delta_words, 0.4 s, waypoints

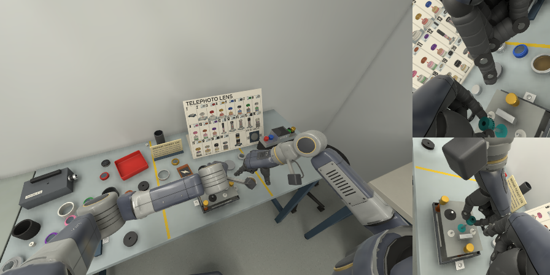R 163 531 322, 0 100 0, -95 0 32, 70, tips 15 -13 123, 15 102 125, 6 43 74, -10 40 66, -21 39 60. L 55 592 339, 0 100 0, -20 0 -98, 6, tips 15 -32 124, 15 -61 125, 7 -45 62, -10 -42 56, -22 -42 51. Base. Camera 702, 0 71 71, 100 0 0

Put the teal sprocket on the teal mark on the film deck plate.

R right 0 open 1t500501501i500503499m500499500r500500501l500500500 L left 2 near 1 close 6t501492498i501508498m500500500r500500500l500500500 B500500500
